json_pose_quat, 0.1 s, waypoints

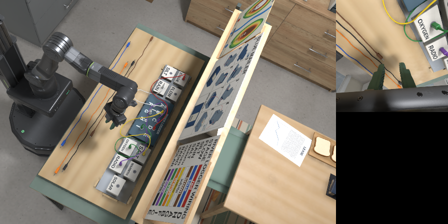R 572 -134 172, -15 -27 -95, 87 -50 0, 30. Base. Camera 859 -644 1667, -4 43 -90, 90 41 16
{"arm": {"position": [0.572, -0.134, 0.172], "rotation": [0.078, 0.854, 0.496, -0.134], "gripper": 0.030}, "base": [0.000, 0.000, 0.000]}

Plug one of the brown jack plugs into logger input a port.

{"arm": {"position": [0.553, -0.129, 0.161], "rotation": [0.134, 0.804, 0.545, -0.197]}, "base": [0.000, 0.000, 0.001]}
